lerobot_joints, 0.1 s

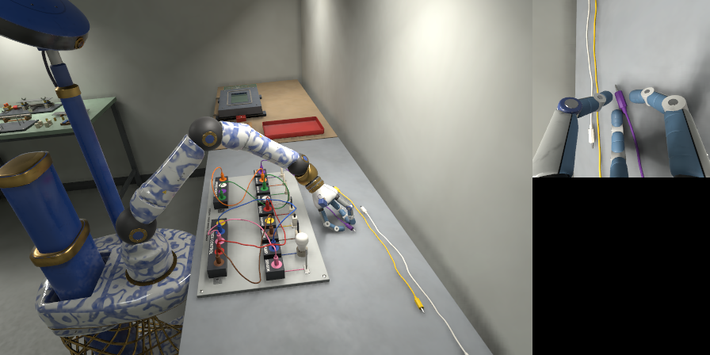R joints -19 41 -3 86 -60 41 -80, 701 34 16, 54 -47 -70, -54 44 -72, 29, tips 0 -23 147, 22 9 143, -21 4 147. Torso joints 432. Base. Camera 413 -753 702, 4 85 -52, 99 -9 -7
{"j1.pos": -18.8, "j2.pos": 41.4, "j3.pos": -3.4, "j4.pos": 86.5, "j5.pos": -60.0, "j6.pos": 41.3, "j7.pos": -80.1, "grip.pos": 20, "thumb_x.pos": 0.0, "thumb_y.pos": -22.9, "thumb_z.pos": 146.8, "index_x.pos": 21.8, "index_y.pos": 8.8, "index_z.pos": 143.1, "middle_x.pos": -20.6, "middle_y.pos": 4.0, "middle_z.pos": 147.0, "t1.pos": 432.2, "forward.pos": 0.0, "left.pos": 0.0, "turn_left.pos": 0.0}

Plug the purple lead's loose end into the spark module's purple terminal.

{"j1.pos": -18.8, "j2.pos": 41.7, "j3.pos": -3.6, "j4.pos": 86.5, "j5.pos": -60.2, "j6.pos": 40.8, "j7.pos": -79.5, "grip.pos": 24, "thumb_x.pos": 0.0, "thumb_y.pos": -21.9, "thumb_z.pos": 146.8, "index_x.pos": 17.2, "index_y.pos": 15.4, "index_z.pos": 146.1, "middle_x.pos": -27.0, "middle_y.pos": 4.4, "middle_z.pos": 144.8, "t1.pos": 431.9, "forward.pos": 0.0, "left.pos": 0.0, "turn_left.pos": 0.0}
